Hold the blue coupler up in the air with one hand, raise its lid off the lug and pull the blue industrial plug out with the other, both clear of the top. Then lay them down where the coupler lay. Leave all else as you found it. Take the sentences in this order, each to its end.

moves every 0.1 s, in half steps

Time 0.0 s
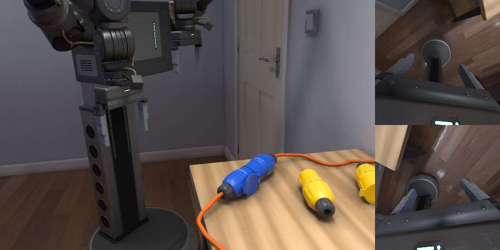C518 R461561422500600500438500422110e417447413 L500535516500600500438500422110e551449546

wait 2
R498498496
R496494489498502499500
R490488480497502498500
R485484473495504496500
R480482467492504497500
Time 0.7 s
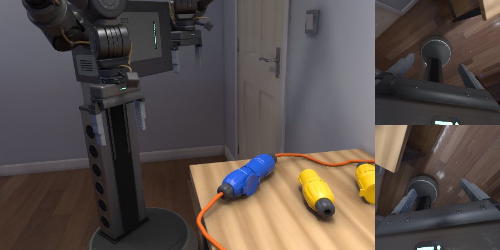C518 R459559418501600498437500423110e413447413 L500535516500600500438500422110e551449546

R477480461492506497500e461486505
R471476457494506495500e453484509
R466474453492508494500
R461472449491508493500
R457472448491508493500e429494510
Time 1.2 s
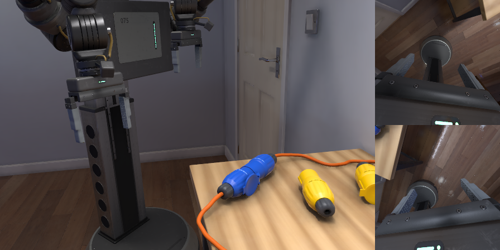C518 R452553407506599492432498426110e399444414 L500535516500600500438500422110e551449546

R451474449493508492500e425496512
R447474451493510492500e419502513
R445478454495510491500e413510513
R444484458493508489500e413518513
R443492463496508489500
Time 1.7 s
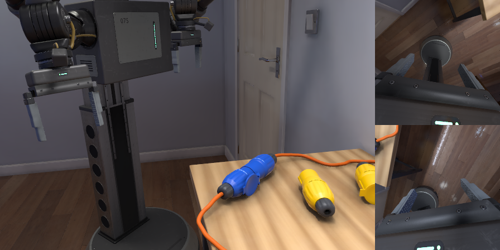C518 R438547395513598486427500432110e378446417 L500535516500600500438500422110e551449546

R445498470497506488500
R449506475499506489500
R457514484500502487500
R465524490503500487500e429562510
R477530497503496487500e435574505
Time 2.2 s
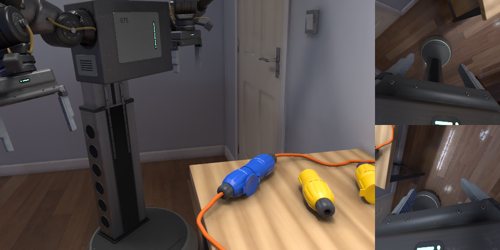C518 R427549390524596485425508434110e357458421 L500535516500600500438500422110e551449546

R489538504504494485500e443584501
R503542510504490485500e457588497
R519546515505486487500e469592491
R535544520505482487500e487596485
R549544525504478485500e495594483
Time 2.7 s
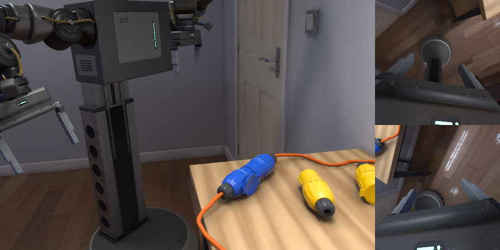C518 R428560392537593492434520428110e347480419 L499535516500600500438500422110e551449546

R563540529502472484500e512590479
R574534532501468486500
R584526535500466487500
R592520539497464488500e553570465
R596512540493462489500e564552464
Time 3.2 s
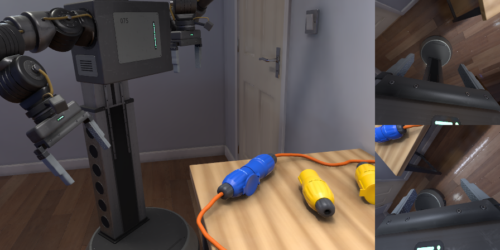C518 R447568401549587505459527413110e355501413 L499535516500600500438500422110e551449546

R598502541490458490500e571536464
R596494542486456492500e578530465
R593488540485456493500e586516465
R590482538481458495500e586502468
R585476534480458497500e589490471
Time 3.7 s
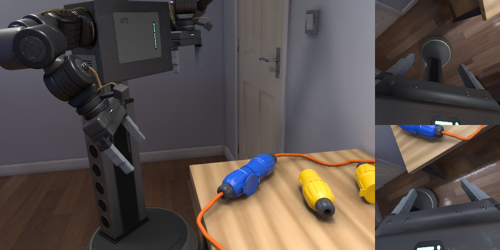C518 R471566410551585513496518402110e375507404 L500535516500600500438500422110e551449546

R577472532477458497500e588480475
R570470527476458499500e584472480
R563466524473460499500e582458483
R556464519472462501500e580454486
R550464514470464502500e572446493
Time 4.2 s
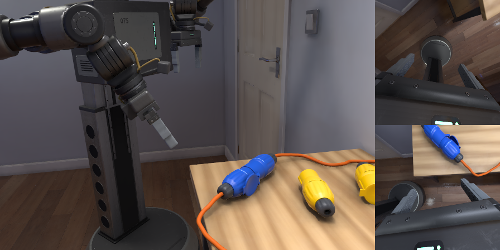C518 R488559417547588512531496405110e396499399 L500535516500600500438500422110e551450546

R544462509471468505500e566440496
R538462504471472505500e558440500
R530462501472474503500e553444506
R525464497473476505500e545444507
R521466496475478506500e541446509
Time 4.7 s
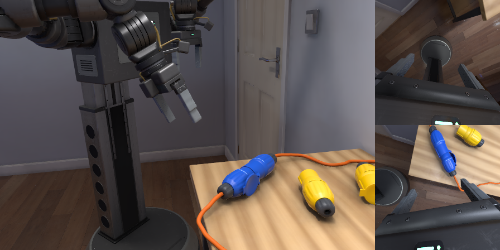C518 R497550417542591501554476419110e410484399 L500535516500600500438500422110e551449546

R521466493475482506500e535448510
R516470492476484504500e533452513
R512472491479488504500e526458513
R509474492483490505500e520464510
R506478492488492503500e517470511
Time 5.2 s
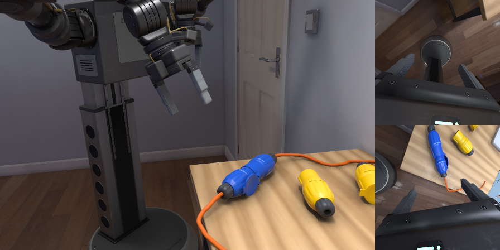C518 R501542415539592489565465433110e417473402 L500535516500600500438500422110e551449546

R505484494490492503500e511474509
R504488495492494501500
R501494498
hold
hold
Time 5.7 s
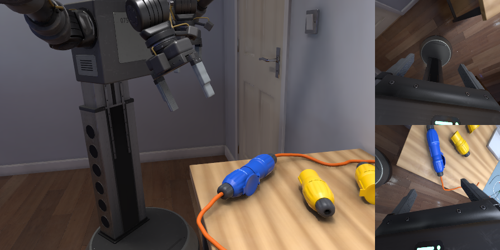C518 R502540414538591486568462437110e419469403 L500535516500600500438500422110e551449545

hold
L509500482499482502476e494486508
L519502459498462503500e494486508
L529502437495436503500
L535504426493418505500
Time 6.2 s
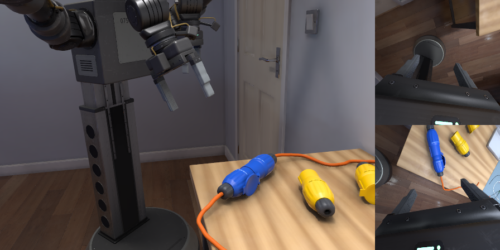C518 R501540414538591486568462437110e419470403 L503535507498600498465497406086e551448546

L538504423494404508500
L534504428494402511500
L532504433494400511500e502506497
L529502437496400512500e498500496
L527500440496400515500e501510493
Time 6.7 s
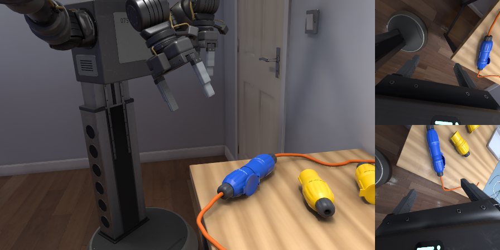C518 R502540414538591486568462437110e419470403 L512536489494599491548495412086e552452544

L526502441498400516500e509524492
L527504443498400516500
L527504443499402517500
L523502444500402520500
L524502447501402521500
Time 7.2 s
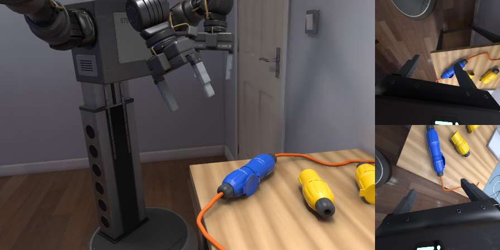C518 R502540414538591486568462437110e419470403 L518537475489598483597508479086e554459541

L524502447503402522500
L525502446501404524500
L525502446503404525500e495518483
L525502446505404527500e492512484
L523500444506406528500e492518481
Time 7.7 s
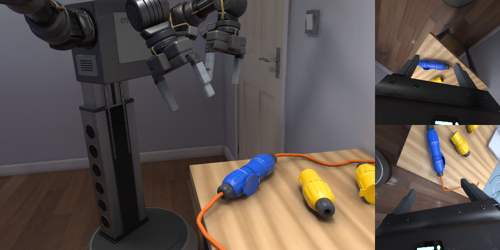C518 R502540414538591486568462437110e419470403 L524537461485596476577527558086e554465537

L526502444507404531500e493530477
L527502443507406531500
L528502441508404532500
L528502438508406535500
L528502435510408536500e472520465
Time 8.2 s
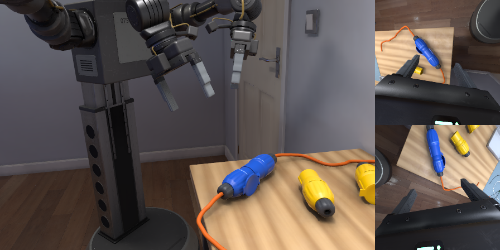C518 R502540414538591486568462437110e419470403 L531538447480593469501532595086e550474530

L530502432510408536500e461512459
L533502429511412534500e445516450
L531504431510422533500e425518436
L531506435509434530500e406516432
L526502447507450521500e408516438
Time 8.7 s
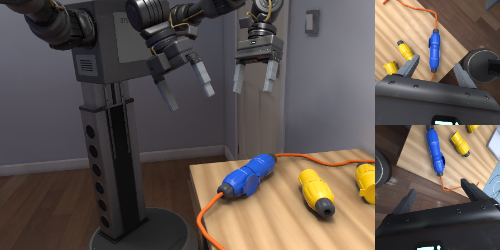C518 R502540414538591486568462437110e419469403 L539539430476590464434513574086e534477516

L519498459503468512500e429520457
L510496477501484506500
L506498492
hold
hold
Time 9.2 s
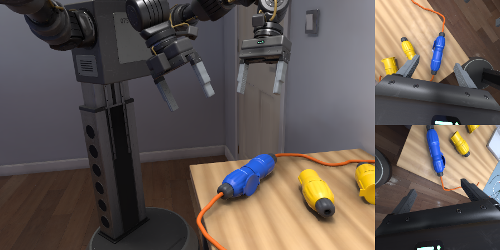C518 R502540414538591486568462437110e419470403 L541539426477589462426509567086e525480511

L498500499
R500498500 L498502499
L500506500
Re500500503 L502510501e500510500
Re499506504 L500518503e500518500
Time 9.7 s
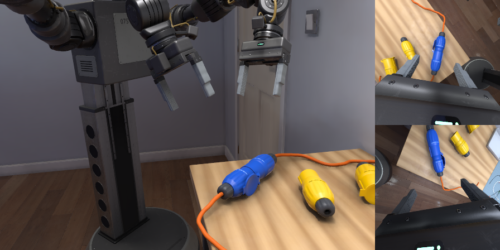C518 R502540414538591486568462437110e419470404 L541540426477589462426509567086e525481511

Re499510504 L499524502e498526499
Re498512506 L498528499e500530500
Re498514506 L500532500e500534500
R499498502e497518508 L500536500e500538500
Re498518509 L502540501e500540500
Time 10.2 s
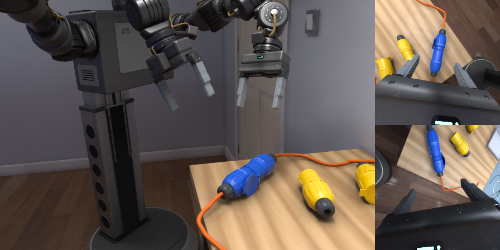C518 R502539415538591486568462437110e418473405 L541549426477589462426509567086e525489511

Re498518509 L499544502e500544500
Re498518509 L500546500e500544500
Re498520509 L500546500e502544501
Re500520510 L500546500e502544501
Re500520510 L500544500e500544500
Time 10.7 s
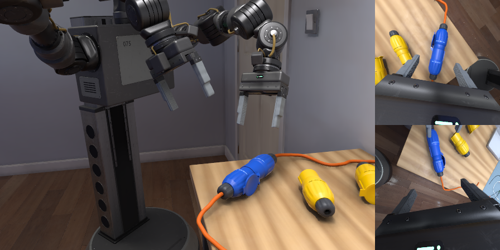C518 R502539414538591486568462437110e417478407 L541560426477589462426509567086e525500511

Re500520510 L499544502e500544500
R500500500e501520511 L499540502e500542500
Re500520513 L500536500e500540500
Re500518513 L502532501e497536500
Re501516508 L500528500e498530499
